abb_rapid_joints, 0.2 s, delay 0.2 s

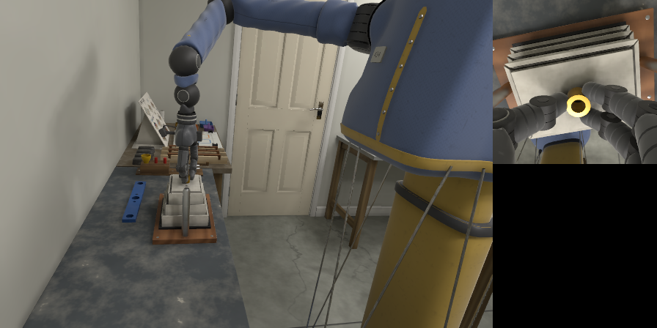R joints 100 44 -124 117 -63 -5 -94, 634 -257 160, -1 -1 -100, -27 -96 1, 12, tips 0 -18 175, 15 17 177, -15 17 177. Torso joints 898. Camera 671 725 551, -22 -92 -33, -97 20 9
MoveAbsJ [100.4,43.7,-124.2,117.4,-63.3,-4.9,-94.4], vmax, fine, tool0;
g_MoveTo 11.9;
Set_thumb [0.0,-17.6,175.5];
Set_index [15.2,17.0,177.4];
Set_middle [-15.2,16.6,177.3];
Set_torso [898.0];

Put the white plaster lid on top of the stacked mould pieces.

MoveAbsJ [100.4,43.8,-124.2,117.4,-63.3,-5.0,-94.4], vmax, fine, tool0;
g_MoveTo 16.9;
Set_thumb [0.0,-20.6,175.8];
Set_index [15.2,20.5,177.8];
Set_middle [-15.2,20.1,177.6];
